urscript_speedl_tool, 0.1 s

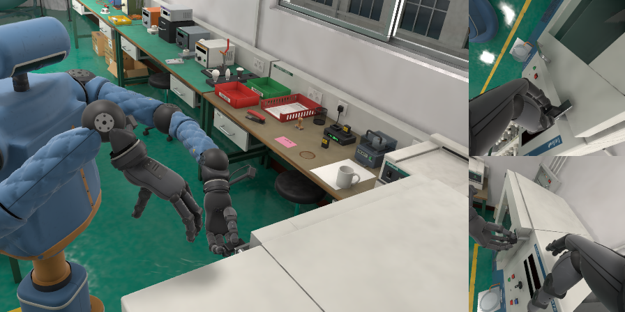R -91 526 661, 0 100 0, 97 0 -23, 96, tips 17 -13 122, 29 106 124, 6 107 125, -18 107 121. L 47 666 760, 27 -3 -96, 11 -99 7, 9, tips 15 -35 124, 25 -58 125, 6 -61 125, -14 -59 122. Camera 2026, 4 50 87, 100 -7 0

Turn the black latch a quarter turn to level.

speedl(in_tool([0.000, 0.000, 0.000, 0.00, 0.00, 0.00]), a=5) # right
rq_move(0) # right
set_thumb([0.000, 0.000, 0.000]) # right
set_index([0.000, 0.000, 0.000]) # right
set_middle([0.000, 0.000, 0.000]) # right
set_ring([0.000, 0.000, 0.000]) # right
speedl(in_tool([-0.021, 0.005, -0.075, 0.02, -0.06, 0.24]), a=5) # left
rq_move(210) # left
set_thumb([0.000, 0.052, 0.000]) # left
set_index([0.000, -0.045, 0.001]) # left
set_middle([0.000, -0.034, 0.000]) # left
set_ring([-0.011, -0.046, 0.000]) # left
